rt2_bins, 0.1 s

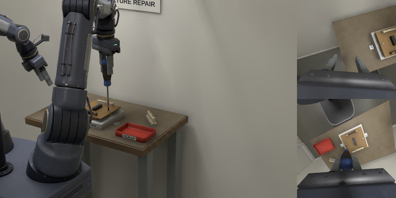R 473 -49 208, 0 0 -100, 32 95 0, 29. L 462 244 121, 40 -15 -90, -37 -93 -1, 58. Base. Camera -914 -1062 769, 80 48 -37, 52 -86 0

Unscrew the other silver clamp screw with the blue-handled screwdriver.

0 128 128 128 128 128 171 255 128 128 128 128 128 128 121 128 128 128
